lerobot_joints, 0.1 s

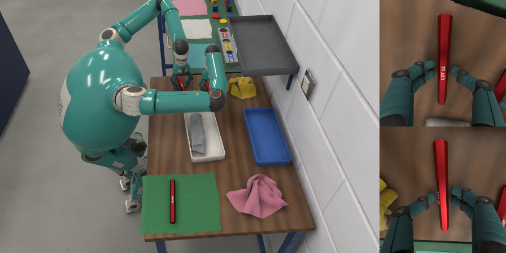R joints 109 51 -66 101 92 -96 -97, 499 -79 17, -1 0 -100, -99 16 1, 30, tips 0 -24 145, 12 23 146, -12 23 146. L joints 138 47 -97 120 -73 69 90, 378 17 17, -1 0 -100, 99 -10 -1, 30, tips 0 24 145, 12 -23 146, -12 -23 146. Torso joints 367. Base. Camera -20 -1159 1045, 24 63 -74, 93 -36 -1
{"right_j1.pos": 108.7, "right_j2.pos": 51.2, "right_j3.pos": -65.6, "right_j4.pos": 100.8, "right_j5.pos": 91.9, "right_j6.pos": -96.2, "right_j7.pos": -97.0, "right_grip.pos": 24, "right_thumb_x.pos": 0.0, "right_thumb_y.pos": -24.0, "right_thumb_z.pos": 145.0, "right_index_x.pos": 11.5, "right_index_y.pos": 23.4, "right_index_z.pos": 146.5, "right_middle_x.pos": -11.5, "right_middle_y.pos": 23.2, "right_middle_z.pos": 146.4, "left_j1.pos": 138.1, "left_j2.pos": 47.2, "left_j3.pos": -97.4, "left_j4.pos": 119.5, "left_j5.pos": -72.9, "left_j6.pos": 69.1, "left_j7.pos": 89.6, "left_grip.pos": 24, "left_thumb_x.pos": 0.0, "left_thumb_y.pos": 23.8, "left_thumb_z.pos": 145.0, "left_index_x.pos": 11.5, "left_index_y.pos": -23.3, "left_index_z.pos": 146.2, "left_middle_x.pos": -11.5, "left_middle_y.pos": -23.1, "left_middle_z.pos": 146.5, "t1.pos": 367.3, "forward.pos": 0.0, "left.pos": 0.0, "turn_left.pos": 0.0}

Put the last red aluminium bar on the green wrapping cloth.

{"right_j1.pos": 108.6, "right_j2.pos": 50.9, "right_j3.pos": -65.8, "right_j4.pos": 100.6, "right_j5.pos": 91.7, "right_j6.pos": -96.1, "right_j7.pos": -97.0, "right_grip.pos": 22, "right_thumb_x.pos": 0.0, "right_thumb_y.pos": -22.0, "right_thumb_z.pos": 145.0, "right_index_x.pos": 11.5, "right_index_y.pos": 21.4, "right_index_z.pos": 146.4, "right_middle_x.pos": -11.5, "right_middle_y.pos": 21.2, "right_middle_z.pos": 146.4, "left_j1.pos": 137.9, "left_j2.pos": 47.1, "left_j3.pos": -97.6, "left_j4.pos": 119.5, "left_j5.pos": -73.2, "left_j6.pos": 69.0, "left_j7.pos": 89.6, "left_grip.pos": 21, "left_thumb_x.pos": 0.0, "left_thumb_y.pos": 20.9, "left_thumb_z.pos": 145.0, "left_index_x.pos": 11.5, "left_index_y.pos": -21.3, "left_index_z.pos": 146.2, "left_middle_x.pos": -11.5, "left_middle_y.pos": -20.1, "left_middle_z.pos": 146.5, "t1.pos": 367.2, "forward.pos": 0.1, "left.pos": 0.0, "turn_left.pos": 0.0}
